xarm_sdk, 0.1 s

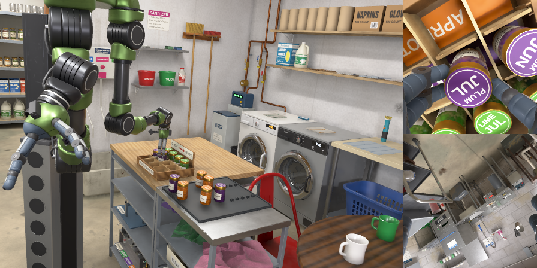R 287 -676 1304, 43 -70 -57, 88 19 43, 126, tips 0 -75 146, 12 74 147, -12 74 147. L 170 591 940, 0 -1 -100, -13 99 -1, 42, tips 0 29 145, 12 -30 146, -12 -30 146. Base. Camera 651 -1230 1549, -14 96 -25, 98 17 8
right.set_servo_cartesian([287.0, -675.6, 1304.2, 143.2, 44.5, 74.5])
right.set_gripper_position(850)
right.move_thumb(0.0, -74.9, 145.6)
right.move_index(11.5, 73.6, 146.7)
right.move_middle(-11.5, 73.6, 146.7)
left.set_servo_cartesian([169.7, 590.8, 940.0, -179.4, -0.2, -172.3])
left.set_gripper_position(283)
left.move_thumb(0.0, 29.4, 144.6)
left.move_index(11.5, -29.7, 146.2)
left.move_middle(-11.5, -29.7, 146.1)
base.move(0.0, 0.0, 0.0)

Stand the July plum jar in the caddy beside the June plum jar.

right.set_servo_cartesian([287.0, -675.8, 1304.1, 143.2, 44.4, 74.5])
left.set_servo_cartesian([169.7, 591.1, 929.8, -179.6, -0.1, -172.3])
left.set_gripper_position(183)
left.move_thumb(0.0, 15.4, 140.8)
left.move_index(11.5, -16.9, 143.3)
left.move_middle(-11.5, -18.4, 143.6)
base.move(0.0, -0.1, 0.0)
